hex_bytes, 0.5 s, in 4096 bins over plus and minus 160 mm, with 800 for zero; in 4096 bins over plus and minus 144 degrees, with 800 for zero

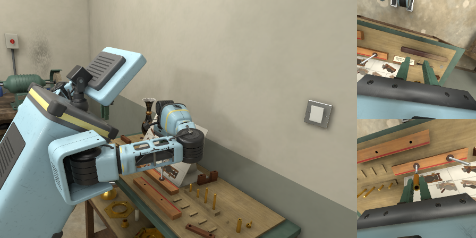R -34 528 1152, 1 100 0, -59 0 81, 15. L -357 448 1368, 1 100 -1, -62 1 79, 32. Base. Camera 1487, 2 30 95, 100 -7 0

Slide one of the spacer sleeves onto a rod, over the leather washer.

802803A4E800800800FFB800800800800800800B5B800800800
